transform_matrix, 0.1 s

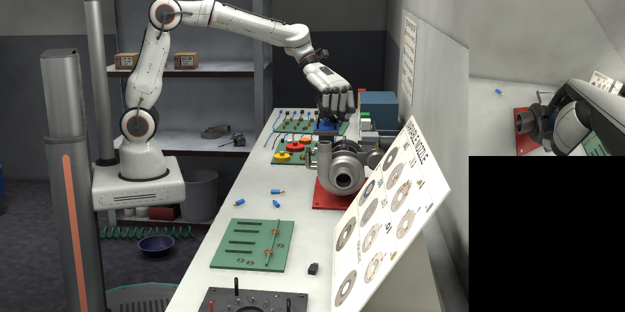R 652 -201 1009, 3 -5 -100, 47 -88 6, 1, tips 25 50 154, 26 81 157, 9 63 91, -14 60 82, -31 59 74. Base. Camera 27 -1835 1450, 17 94 -30, 98 -19 -3
matrix: 0.881 0.473 0.027 0.652 0.474 -0.879 -0.053 -0.201 -0.001 0.060 -0.998 1.009; gripper: 0.001; thumb: 0.025 0.050 0.154; index: 0.026 0.081 0.157; middle: 0.009 0.063 0.091; ring: -0.014 0.060 0.082; little: -0.031 0.059 0.074
base: 0.000 0.000 0.000

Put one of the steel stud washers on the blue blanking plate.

matrix: 0.881 0.473 0.027 0.652 0.473 -0.879 -0.053 -0.201 -0.001 0.059 -0.998 1.007; gripper: 0.000; thumb: 0.025 0.053 0.153; index: 0.026 0.077 0.155; middle: 0.009 0.062 0.092; ring: -0.014 0.061 0.081; little: -0.030 0.058 0.075
